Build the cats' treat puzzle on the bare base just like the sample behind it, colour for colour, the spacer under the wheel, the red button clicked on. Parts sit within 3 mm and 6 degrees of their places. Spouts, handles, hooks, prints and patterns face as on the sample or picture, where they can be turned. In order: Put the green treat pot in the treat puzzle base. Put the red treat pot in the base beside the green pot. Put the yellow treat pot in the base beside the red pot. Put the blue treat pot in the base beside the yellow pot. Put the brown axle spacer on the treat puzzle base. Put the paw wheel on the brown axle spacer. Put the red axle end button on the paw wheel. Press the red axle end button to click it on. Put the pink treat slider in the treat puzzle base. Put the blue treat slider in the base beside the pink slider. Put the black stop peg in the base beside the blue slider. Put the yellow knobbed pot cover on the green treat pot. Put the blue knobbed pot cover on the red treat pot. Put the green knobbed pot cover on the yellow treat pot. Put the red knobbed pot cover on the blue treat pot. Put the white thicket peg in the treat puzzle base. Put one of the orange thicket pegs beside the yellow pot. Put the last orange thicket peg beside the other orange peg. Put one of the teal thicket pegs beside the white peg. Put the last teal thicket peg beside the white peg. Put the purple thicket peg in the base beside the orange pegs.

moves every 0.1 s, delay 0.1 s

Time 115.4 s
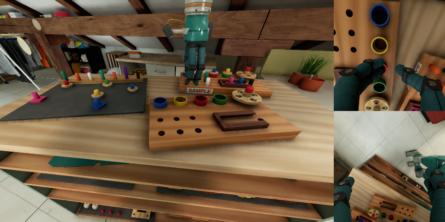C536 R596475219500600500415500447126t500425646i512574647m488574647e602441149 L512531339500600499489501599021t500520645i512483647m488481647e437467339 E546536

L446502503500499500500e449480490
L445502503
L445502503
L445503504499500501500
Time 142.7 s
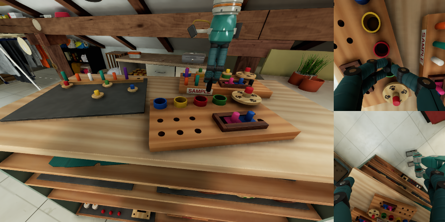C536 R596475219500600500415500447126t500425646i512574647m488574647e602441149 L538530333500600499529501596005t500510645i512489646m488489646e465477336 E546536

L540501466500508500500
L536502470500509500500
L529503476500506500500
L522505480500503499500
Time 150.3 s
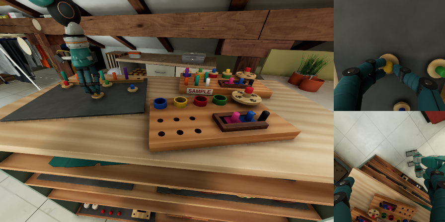C536 R596475219500600500415500447126t500425646i512574647m488574647e602441149 L429549356501600500489500599009t500513646i512487647m488487647e394437315 E546536

L500500500t500497499i500502499m500503499
L501494500t500493497i500504498m500506498
L506486499t500488496i500506497m500508497
L521482496t500490496
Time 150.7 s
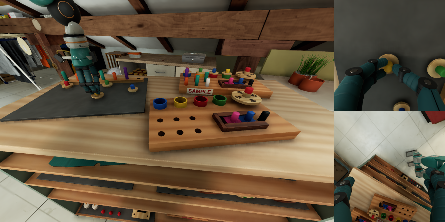C536 R596475219500600500415500447126t500425646i512574647m488574647e602441149 L430548356500600500489500599008t500513646i512489647m488488647e394436314 E546536

L537483493
L546488492
L550493492
L551495492
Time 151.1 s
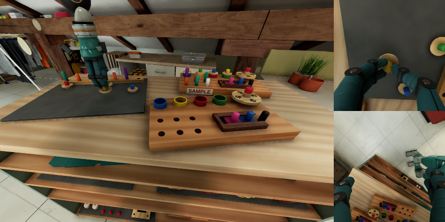C536 R596475219500600500415500447126t500425646i512574647m488574647e602441149 L446541353500600500489500599007t500512646i512489647m488488647e395441318 E546536

L551495491
L551496491e517533522
L551496492e523532522
L551496492e530531522
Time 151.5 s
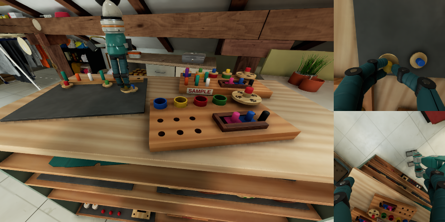C536 R596475219500600500415500447126t500425646i512574647m488574647e602441149 L469539349500600499489501599007t500512646i512489647m488488647e403456327 E546536

L551496491
L551495491
L551496491
L552496491
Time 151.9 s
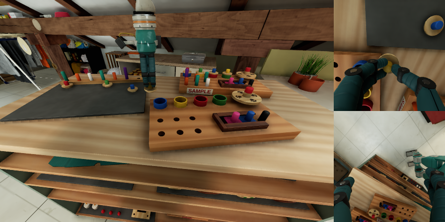C536 R596475219500600500415500447126t500425646i512574647m488574647e602441149 L491537344500600499489501599007t500512646i512489647m488488647e420468336 E546536

L551496491
L551496491
L551495492
L551495492
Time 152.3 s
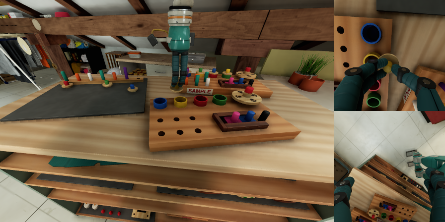C536 R596475219500600500415500447126t500425646i512574647m488574647e602441149 L514535340499600499490501599007t500512646i512489647m488488647e441476339 E546536

L550496491
L545498492
L538499494
L530502495
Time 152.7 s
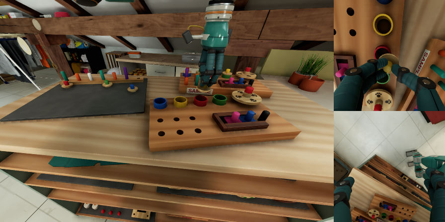C536 R596475219500600500415500447126t500425646i512574647m488574647e602441149 L534533337499600499490501599007t500512646i512489647m488488647e461478337 E546536

L525505496
L518509497
L510511498
L504508499
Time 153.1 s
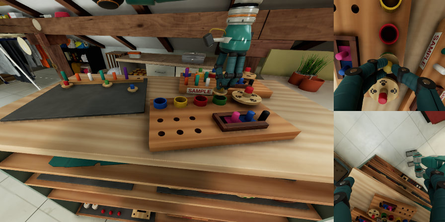C536 R596475219500600500415500447126t500425646i512574647m488574647e602441149 L544536335499600499490501599007t500512646i512489647m488488647e469480335 E546536

L501503500
hold
hold
L500501500501500498500
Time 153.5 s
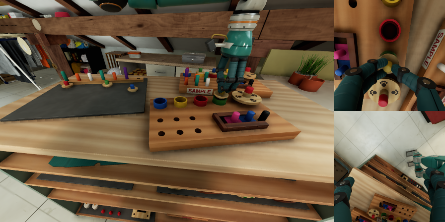C536 R596475219500600500415500447126t500425646i512574647m488574647e602441149 L545537335499600499490501599007t500512646i512489647m488488647e469480335 E546536

L499502499503500496500
L499503499503500496500
L499504499502500497500
L500505499
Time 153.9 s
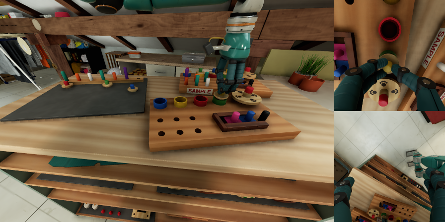C536 R596475219500600500415500447126t500425646i512574647m488574647e602441149 L545539334505600503490498599007t500512646i512489647m488488647e466481335 E546536

L500506500
hold
hold
hold
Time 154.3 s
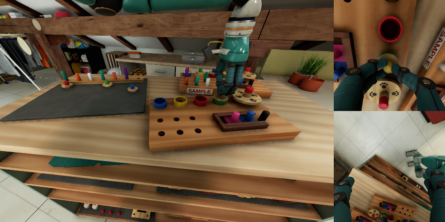C536 R596475219500600500415500447126t500425646i512574647m488574647e602441149 L545540334505600503490498599007t500512646i512489647m488488647e466482335 E546536

L500499500
L500497500
L500495500
L500494500
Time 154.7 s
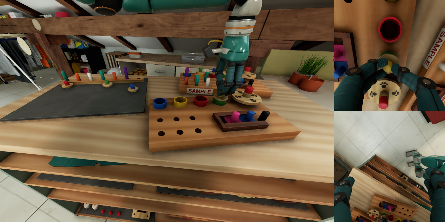C536 R596475219500600500415500447126t500425646i512574647m488574647e602441149 L544539334505600503490498599007t500512646i512489647m488488647e466482335 E546536

L500496500
hold
hold
L500500500503500500500
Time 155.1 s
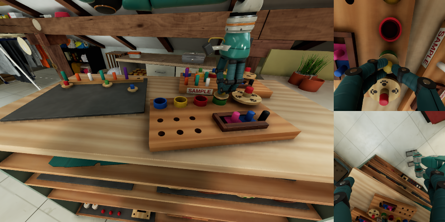C536 R596475219500600500415500447126t500425646i512574647m488574647e602441149 L544538334505600503490498599007t500512646i512489647m488488647e466481335 E546536

L500501499505500500500
L500502498505500499500
L500504499503500499500
L500506500502500500500t500492497m500509496
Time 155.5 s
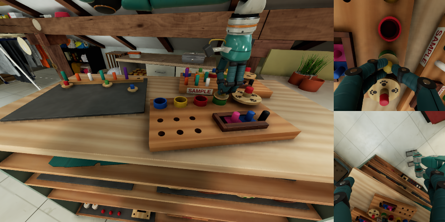C536 R596475219500600500415500447126t500425646i512574647m488574647e602441149 L544539334506599509490491599007t500512646i512489647m488488647e466481335 E546536

L500506500
L500504500
hold
Lt500490496i500506497
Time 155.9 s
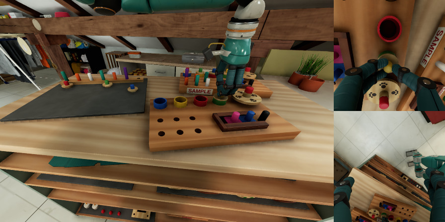C536 R596475219500600500415500447126t500425646i512574647m488574647e602441149 L545540334505599511490490599007t500513646i512490646m488489647e466482335 E546536

Lt500489495i500507497
Lt500488495m500509497
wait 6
L500501500t500492497i500505499m500506498
L500500500t500498500i500501500m500501500
Lt500501500i500499500m500499500
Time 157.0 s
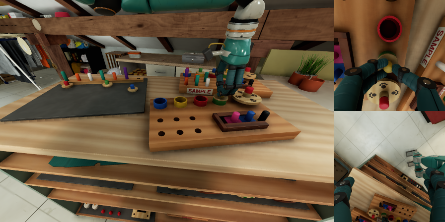C536 R596475219500600500415500447126t500425646i512574647m488574647e602441149 L545540334505599510490490599007t500513646i512490646m488488647e466482335 E546536

Lt500502500i500498500m500498500
Lt500503499i500496499m500496499
Lt500505499i500494500m500494500
Lt500506499i500491500m500492500
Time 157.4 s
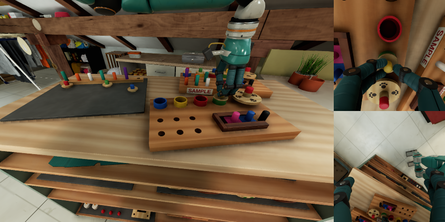C536 R596475219500600500415500447126t500425646i512574647m488574647e602441149 L545540334505599510490490599014t500517646i512487646m488485646e466482335 E546536

Lt500504500m500494500
Lt500502500i500497501m500498500
L500498500
L500492500m500501500
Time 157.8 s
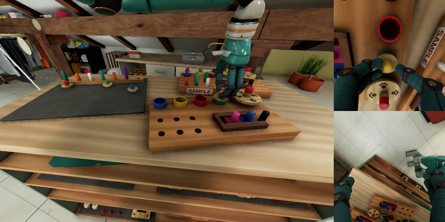C536 R596475219500600500415500447126t500425646i512574647m488574647e602441149 L545540334505599510490490599023t500520646i512480647m488480647e466482335 E546536

L497485501
L484481507
L469483513499500501500
L458491517498500501500
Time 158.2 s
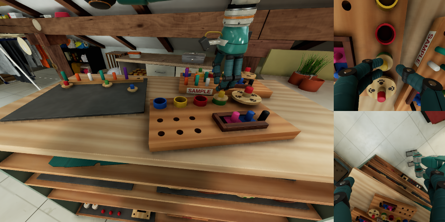C536 R596475219500600500415500447126t500425646i512574647m488574647e602441149 L538533337505599510490491599023t500520646i512481647m488480647e459478338 E546536

L452499520497500501500
L451503521
L451504521498500501500
L451504520498500502500
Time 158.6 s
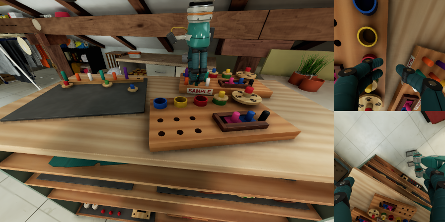C536 R596475219500600500415500447126t500425646i512574647m488574647e602441149 L517533346504600507490494599023t500520646i512481647m488480647e438474339 E546536

L451504520498500502500e458484495
L452504521498500501500
L452504521498499501500
L452504520498500501500
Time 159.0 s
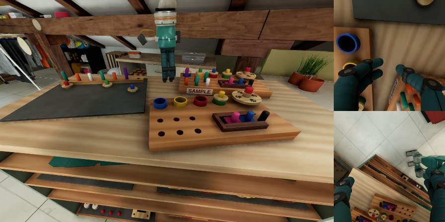C536 R596475219500600500415500447126t500425646i512574647m488574647e602441149 L495535355503600504489497599023t500521646i512481647m488480647e421468336 E546536

L451504520498500501500
L452504521498500501500
L453505521498500501500
L456508519498500501500
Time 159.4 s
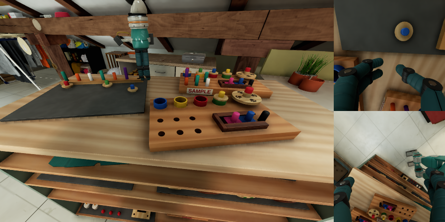C536 R596475219500600500415500447126t500425646i512574647m488574647e602441149 L474537364502600501489500599023t500521646i512481647m488480647e408461331 E546536

L461511517
L474514511
L487514505500500501500
L495509502
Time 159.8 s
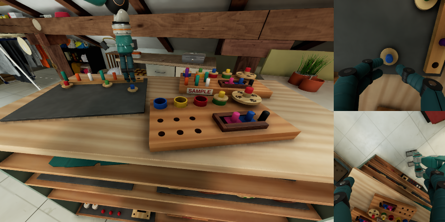C536 R596475219500600500415500447126t500425646i512574647m488574647e602441149 L462543369501600499489501599023t500521646i512481647m488480647e404459328 E546536

hold
hold
hold
L501506500
L500512500t500495500i500505500m500504500
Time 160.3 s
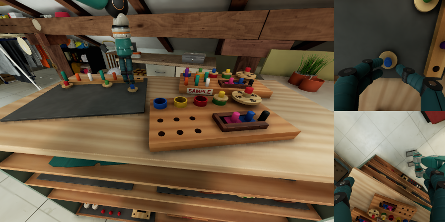C536 R596475219500600500415500447126t500425646i512574647m488574647e602441149 L462544370501600500489501599023t500521646i512481647m488480647e404460328 E546536

L500514500t500494500i500506500m500505500
L500512500i500506500m500505500
Lt500494500i500506500m500505500
L500502500t500494500i500506500m500505500
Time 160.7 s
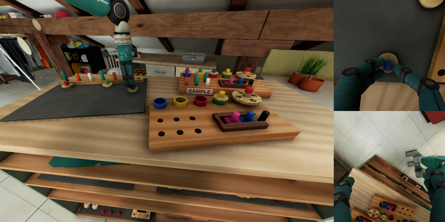C536 R596475219500600500415500447126t500425646i512574647m488574647e602441149 L462549370501600499489501599013t500515646i512486647m488485647e405462329 E546536

L500500500t500494500i500507499m500505500
L500499500t500497498i500503498m500502499
L501493499t500494497i500506497m500505498
L506485497t500489494i500508496m500507496
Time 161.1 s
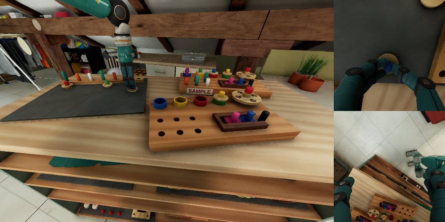C536 R596475219500600500415500447126t500425646i512574647m488574647e602441149 L462549370501600499489501599008t500513646i512489647m488487647e404462329 E546536

L520481489i500509496m500508496
L533481481t500489495m500508497
L543486477
L547490476
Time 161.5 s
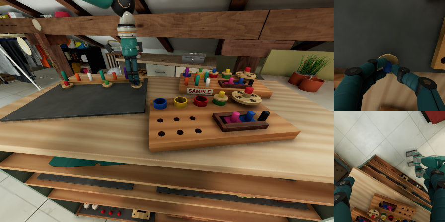C536 R596475219500600500415500447126t500425646i512574647m488574647e602441149 L472541364501600500489500599006t500512645i512489647m488488646e408463331 E546536

L547493475e528513513
L547493475
L547493475
L547492475
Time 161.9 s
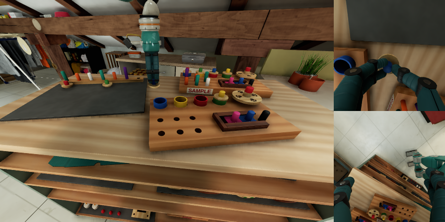C536 R596475219500600500415500447126t500425646i512574647m488574647e602441149 L493537353500600500489500599006t500512645i512489647m488488646e422469336 E546536

L547493475499500500500
L547494475
L545495477
L540496479
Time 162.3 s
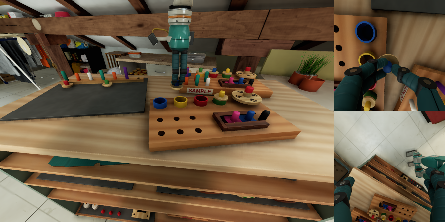C536 R596475219500600500415500447126t500425646i512574647m488574647e602441149 L513534342500600499490501599006t500512645i512489647m488488646e440475339 E546536

L533500482
L525504487
L516508491
L510511495
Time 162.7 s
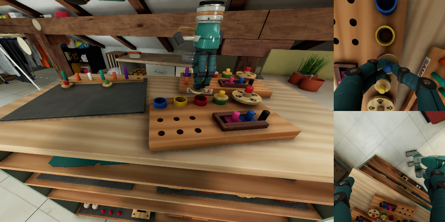C536 R596475219500600500415500447126t500425646i512574647m488574647e602441149 L527535335499600499490501599006t500512645i512489647m488488646e452478339 E546536

L505508498
hold
hold
L499500500
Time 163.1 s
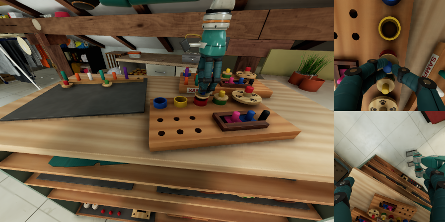C536 R596475219500600500415500447126t500425646i512574647m488574647e602441149 L529537334500600499490501599006t500512645i512489647m488488646e453479338 E546536

hold
L499501500499500499500
L499502500498500498500
L499504500
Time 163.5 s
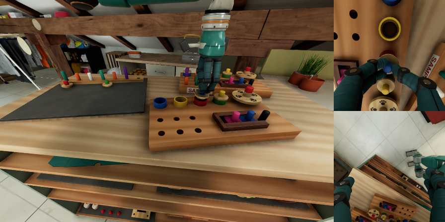C536 R596475219500600500415500447126t500425646i512574647m488574647e602441149 L528538333501600498490503599006t500512645i512489647m488488646e452479338 E546536

L500505500
L500506500
L500505500
L500503500
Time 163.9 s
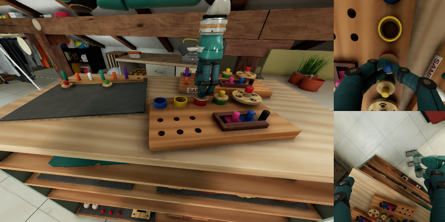C536 R596475219500600500415500447126t500425646i512574647m488574647e602441149 L528540333501600497490503599006t500512645i512489647m488488646e451480338 E546536

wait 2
Lt500492497i500507498m500507498
Lt500497499i500502499m500502499
Lt500501500i500499500m500499500
Lt500502500i500498500m500498500
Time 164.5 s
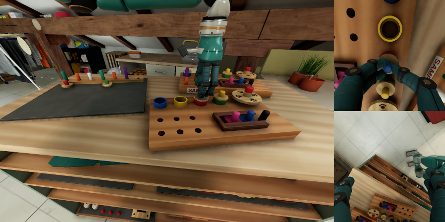C536 R596475219500600500415500447126t500425646i512574647m488574647e602441149 L528540333501600497490503599008t500512645i512489647m488487647e452481338 E546536

Lt500503500i500497500m500497500
Lt500504500i500496500m500496500
Lt500506500i500492500m500493500
Li500492500m500493500
Li500494500m500496500
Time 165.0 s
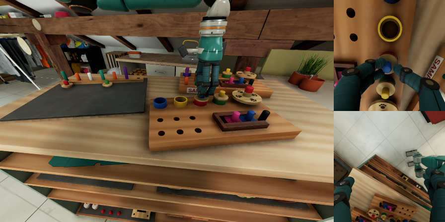C536 R596475219500600500415500447126t500425646i512574647m488574647e602441149 L528540333501600497490503599019t500518646i512483647m488481647e452481338 E546536

Li500499500m500501500
L500499500m500502500
L500492500
L498485502i500501500
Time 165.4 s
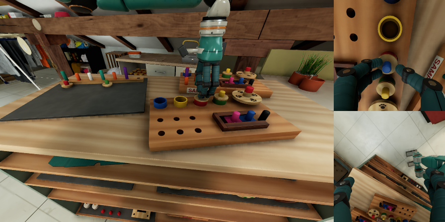C536 R596475219500600500415500447126t500425646i512574647m488574647e602441149 L528540333501600497490503599023t500520645i512480647m488480646e451480338 E546536

L485482508
L470483513
L459489519
L455497521
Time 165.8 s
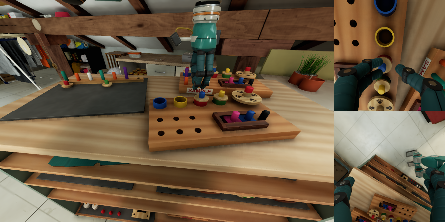C536 R596475219500600500415500447126t500425646i512574647m488574647e602441149 L519532338502600497490503599023t500520645i512481647m488481646e440474339 E546536

L453502522500500501500
L453503522
L454503523
L453503523
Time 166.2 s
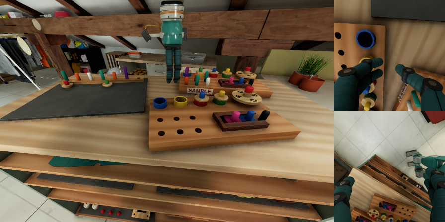C536 R596475219500600500415500447126t500425646i512574647m488574647e602441149 L499533348501600497489503599022t500520645i512481647m488481646e421468336 E546536

L453503522501500501500
L453503522
L454504522
L454503523
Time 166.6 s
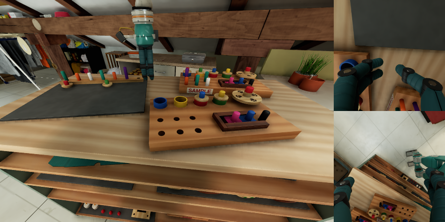C536 R596475219500600500415500447126t500425646i512574647m488574647e602441149 L478535358501600498489502599022t500520645i512481647m488481646e408460331 E546536

L453503523
L454503523
L454503523
L454503523
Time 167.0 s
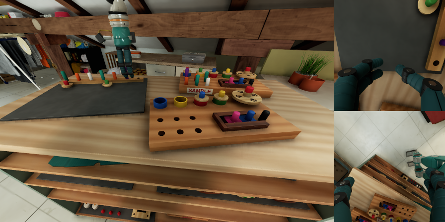C536 R596475219500600500415500447126t500425646i512574647m488574647e602441149 L458536368501600498489502599022t500520645i512481647m488481646e400452325 E546536

L453503523501500501500
L454504522
L458507520
L463511518
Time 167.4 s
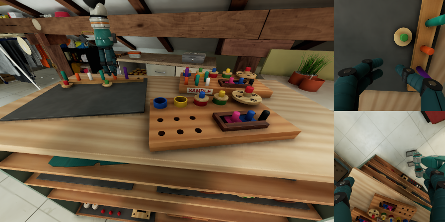C536 R596475219500600500415500447126t500425646i512574647m488574647e602441149 L438538378501600499489501599022t500520645i512481647m488481646e397448322 E546536

L476514512
L488514506
L495508502
hold
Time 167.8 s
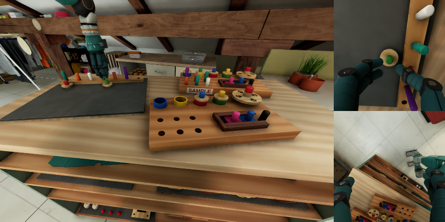C536 R596475219500600500415500447126t500425646i512574647m488574647e602441149 L428543383501600499489501599022t500520645i512481647m488481646e397451323 E546536

L500500500
hold
L500501500
L500506500
L500512500t500496500i500504500m500504500
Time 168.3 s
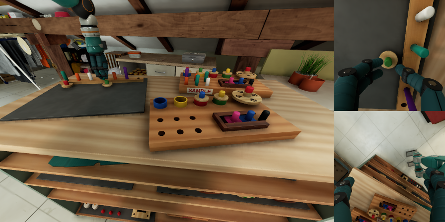C536 R596475219500600500415500447126t500425646i512574647m488574647e602441149 L428544383501600499489501599022t500520645i512481647m488481646e397452323 E546536

L499514500t500495500i500505500m500505500
L500512500t500495500i500505500
L500507500t500495500i500505500m500505500
Lt500495500i500505500m500505500
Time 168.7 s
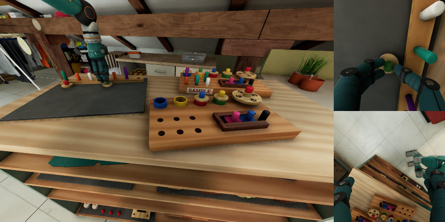C536 R596475219500600500415500447126t500425646i512574647m488574647e602441149 L428550382501600499489501599013t500515645i512485647m488485646e398455324 E546536

Lt500495500i500505500m500505500
L500498500t500500499i500506500m500500499
L502492499t500496498i500503498m500503498
L506486497t500491496i500506497m500506497
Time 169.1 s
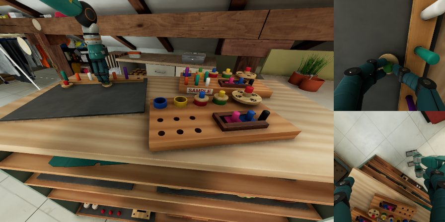C536 R596475219500600500415500447126t500425646i512574647m488574647e602441149 L428549382501600499489501599009t500514646i512489648m488487647e397454323 E546536

L519482489t500489496m500507498
L533482480t500492497i500505498m500506499
L541487475
L544492473m500506498
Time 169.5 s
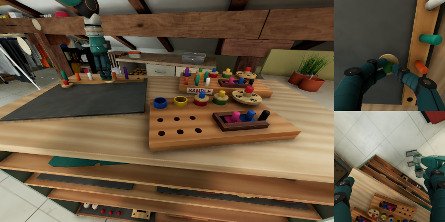C536 R596475219500600500415500447126t500425646i512574647m488574647e602441149 L438542376501600499489501599007t500512645i512489647m488488647e397449323 E546536

L545494472
L546495472
L545495472t500492497i500506497e510510510
L545495473m500507497e514511511
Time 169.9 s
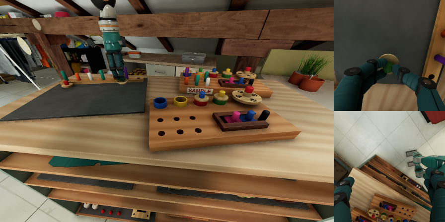C536 R596475219500600500415500447126t500425646i512574647m488574647e602441149 L458539364500600499489501599007t500512645i512489647m488488647e401453326 E546536

L545495474
L545496472
L545494473t500491496
L546494473
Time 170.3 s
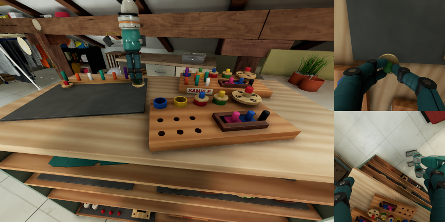C536 R596475219500600500415500447126t500425646i512574647m488574647e602441149 L478536352500600499489501599007t500512645i512489646m488488646e409461331 E546536

L545495473i500507497
L545495473m500507497
L541496475t500491496
L536498478m500508497
